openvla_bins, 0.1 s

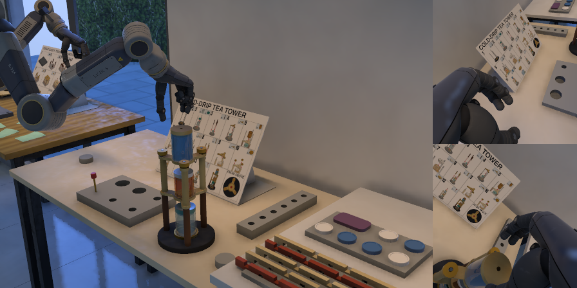R -111 -84 1381, 5 93 35, 65 -30 70, 66, tips 15 7 124, 24 88 125, 7 88 125, -10 41 66, -21 40 59. L -506 -285 1881, 3 100 -8, -100 3 -2, 32, tips 15 -24 124, 24 -70 125, 6 -70 125, -10 -40 66, -21 -39 60. Base. Camera 772, -2 -94 -35

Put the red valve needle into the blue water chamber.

116 132 140 128 126 127 176 128 128 128 128 128 128 128 128 128 128 128 128 128 128 128 128 128 128 128 128 128 85 128 128 128 128 128 128 128 128 128 128 128 128 128 128 128 128 128 128
